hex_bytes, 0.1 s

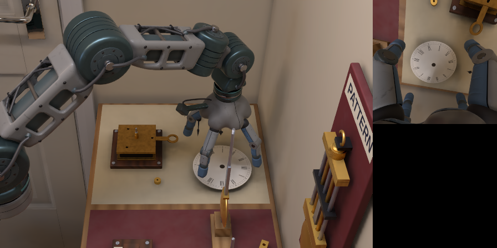R 109 939 900, 0 100 2, 51 -1 86, 159, tips 0 -89 158, 89 0 157, 0 89 157, -89 0 157. Camera 1768, 2 70 72, 100 -3 0

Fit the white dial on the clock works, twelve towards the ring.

8007FE87C80080080000C800800800800800800800800800800800800
